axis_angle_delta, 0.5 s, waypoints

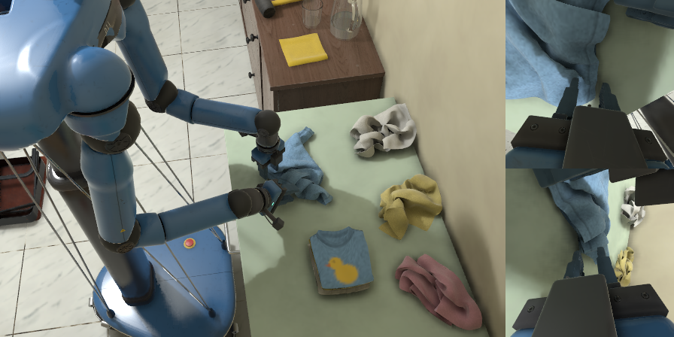R 457 -49 847, 71 42 -56, 49 28 83, 26. L 406 57 829, 0 0 -100, -81 -59 0, 37. Base. Camera 297 -898 2172, 4 58 -81, 99 -13 -5

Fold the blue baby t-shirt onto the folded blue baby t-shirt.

right position: 1.0 0.6 -1.6; rotation: 0.49 0.76 -0.42 0.1
left position: 0.0 0.0 -1.0
base: 0.0 0.0 0.0
